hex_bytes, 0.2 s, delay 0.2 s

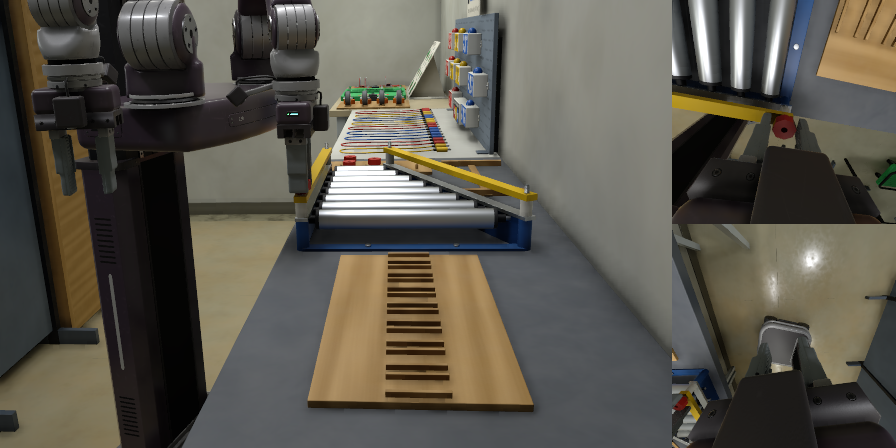R -324 178 826, 0 100 0, -100 0 -8, 40. L -61 216 974, 0 100 0, -7 0 -100, 37. Base. Camera 325, -1 28 96, 100 3 0

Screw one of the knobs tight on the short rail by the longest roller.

8008008008008008009307FF7FE7FD8057FC2BF9BE800800800
